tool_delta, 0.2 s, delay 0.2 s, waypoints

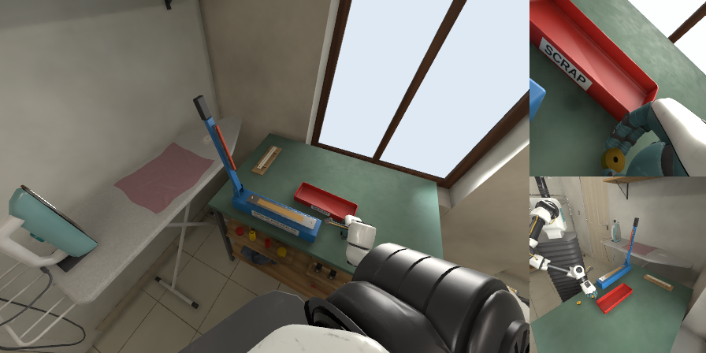R 328 766 400, 0 100 1, 41 -1 91, 19, tips 14 29 124, 24 62 125, 6 65 125, -10 43 56, -22 42 51. Base. Head -33 46. Camera 792, 0 72 69, 100 0 0

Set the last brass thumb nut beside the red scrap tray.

R501499510500499501486t502516496i499493498m499492497r500500500l501499501 B500500500 E503499
